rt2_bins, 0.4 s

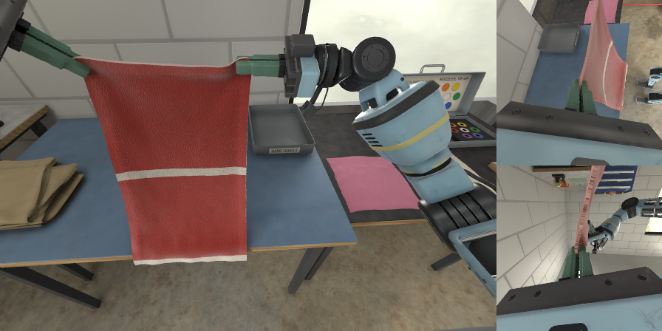R 560 -23 1212, 11 99 0, -97 11 -23, 4. L 550 244 1220, 33 -61 -72, -92 -2 -40, 3. Base. Head -4 45. Camera 185 -6 1337, 71 -5 -71, -7 -100 0

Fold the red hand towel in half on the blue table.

0 168 129 110 128 132 120 242 169 129 111 128 133 128 252 128 128 128 128 128
